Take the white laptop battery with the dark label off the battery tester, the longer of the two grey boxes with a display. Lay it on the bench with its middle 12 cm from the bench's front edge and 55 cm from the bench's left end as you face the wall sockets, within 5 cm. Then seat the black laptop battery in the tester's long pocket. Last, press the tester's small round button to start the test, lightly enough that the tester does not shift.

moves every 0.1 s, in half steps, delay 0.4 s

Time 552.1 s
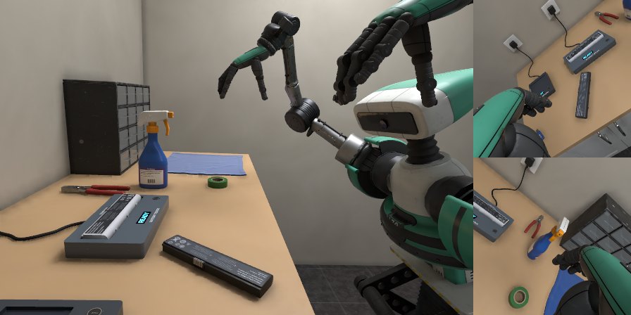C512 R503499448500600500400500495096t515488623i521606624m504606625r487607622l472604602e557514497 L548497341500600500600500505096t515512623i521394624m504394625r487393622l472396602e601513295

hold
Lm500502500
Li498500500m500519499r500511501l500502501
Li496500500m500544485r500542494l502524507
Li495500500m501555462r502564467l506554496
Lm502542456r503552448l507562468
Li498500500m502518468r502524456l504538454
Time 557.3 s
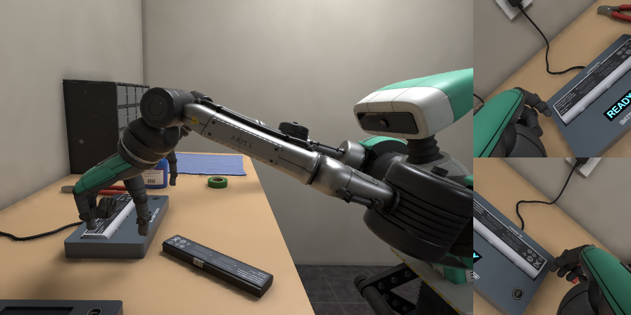C512 R450554412499600491402497479074t515502625i521591626m504591625r488592622l473594608e543531466 L453553351501600508599500487050t515498624i515409625m506456575r490460566l479461559e555530326

R505498482 L502498520
R504498479 L502498520
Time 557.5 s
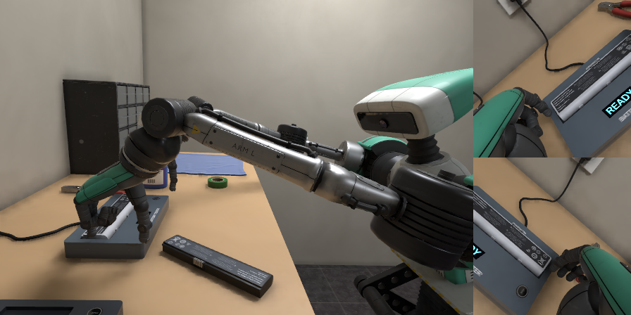C512 R450556412498600491402497478074t515502625i521591626m504591625r488592622l473594608e542533468 L453555350501600509599500488050t515498624i515409625m506456575r490460566l479461559e556531325

R504498479 L502500520
R505498482 L503498518i504499501
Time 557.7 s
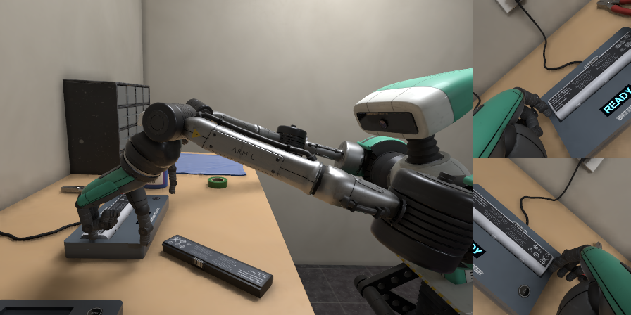C512 R450558411499600491402497478074t515502625i521591626m504591625r488592622l473594608e542533468 L454557351501600508599500488050t515498624i515409625m506456575r490460566l479461559e556531324

R506496483i505502500 L501496517i505499501
R506488483i506503500 L500488514
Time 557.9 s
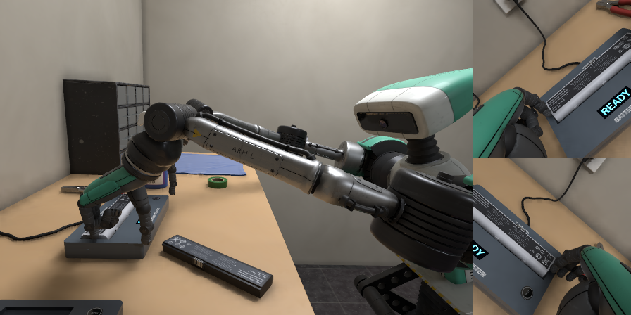C512 R450558411499600491402497478074t515502625i520591626m504591625r488592622l473594608e542533466 L454557352501600508599500488050t515498624i514409625m506456575r490460566l479461559e556531325

R505478484i507503500m502501500 L500478514i506498501
R507462485i508503500 L503462514i507497501
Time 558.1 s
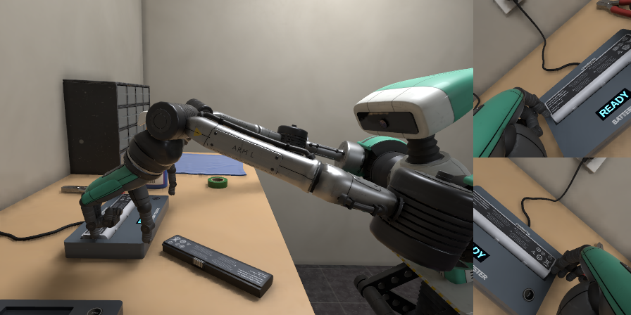C512 R450558410498600491402497479073t515502625i518590625m503591625r488592622l473594608e542533465 L454557353501600508599500489050t515498624i512410625m506456575r490460566l479461559e555531325

R509456486i508504500m500501500 L504456517
R507466485i509504500 L504464517i508498500
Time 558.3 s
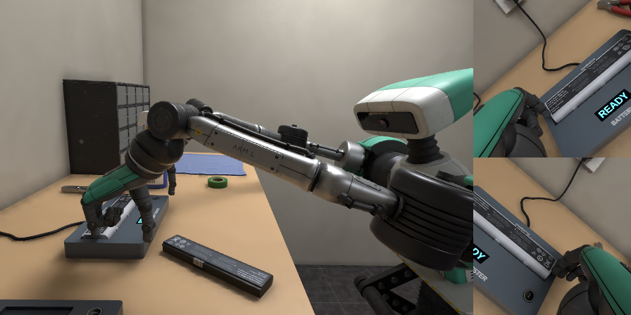C512 R450558409498600492402497481073t515502625i516589625m503590625r488592622l473594608e542533465 L454556353501600508600500490050t515498624i512410625m506456575r490460566l479461559e555531325

R507484485 Li509498500
Ri509503500
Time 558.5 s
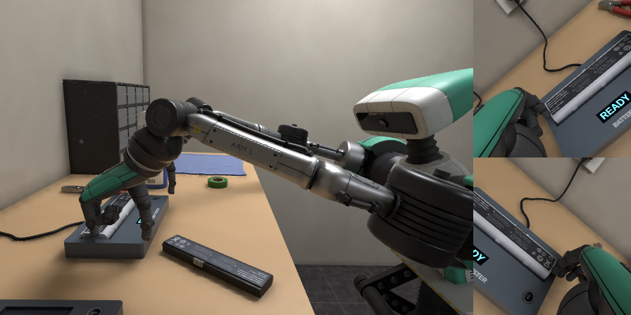C512 R450556409499600492402497481073t515502625i516590625m504591625r488592622l473594608e542532464 L453555353501600508600499491049t515498624i512410625m506456575r490460566l479461559e555530326

Li510497500
hold
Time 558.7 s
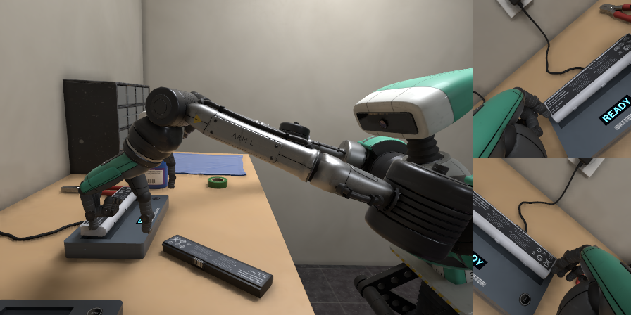C512 R450552409498600492402497481074t515502625i517590625m504591625r488592622l473594608e543530462 L453551353501600508600499491050t515498624i512409626m506456575r490460566l479461559e555528328

Ri509503500 Li510498501
Li510498501
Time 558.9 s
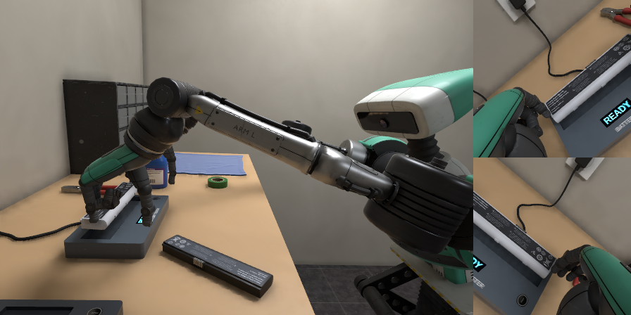C512 R450551409498600492402497481074t515502625i518591625m504592625r488592622l473594608e543529461 L454549353501600508600499491050t515498624i512410625m506456575r490460566l479461559e555528328

Ri510504500 Li510498501
hold
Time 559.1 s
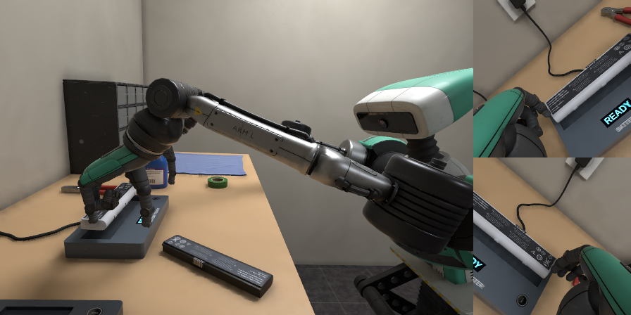C512 R450551410499600492402497481074t515502625i518591625m504592625r488592622l473594608e543529461 L453550353501600508600499491050t515498624i513409625m506456575r490460566l479461559e555528328

R519494488i511504500 L514494526i510497500
R538490496497494501500 L531492534
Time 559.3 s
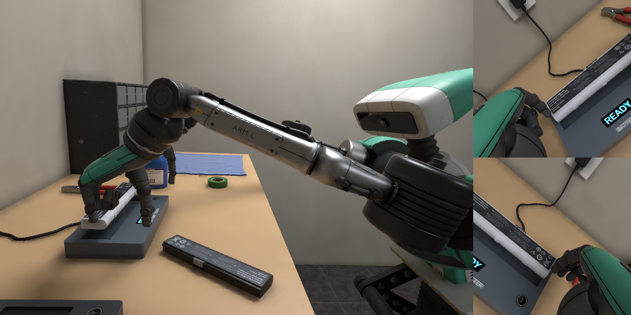C512 R450551410498600492402497481074t515502625i518591625m504592625r488592622l473594608e543529461 L454549353501600508600499491050t515498624i513409625m506456575r490460566l479461559e555528328

R561488508i512503499 L555490544503510502500e528494449
R584490518497494501500 L574488554502512501500
